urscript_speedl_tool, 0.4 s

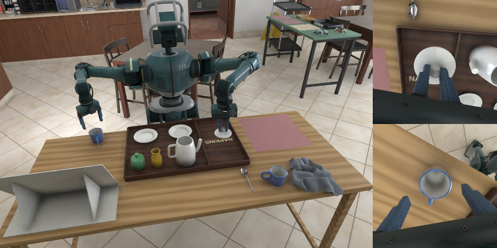R -542 742 1142, 0 100 -1, 66 1 75, 94. L 145 669 948, 1 100 0, -100 1 0, 19. Base. Camera 863, -2 56 83, 100 4 0

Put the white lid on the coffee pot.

speedl(in_tool([0.000, 0.000, 0.000, 0.00, 0.00, 0.00]), a=5) # right
rq_move(38) # right
speedl(in_tool([0.001, 0.164, -0.007, -0.01, -0.01, 0.19]), a=5) # left
rq_move(219) # left
set_base([0.000, 0.000, 0.000])
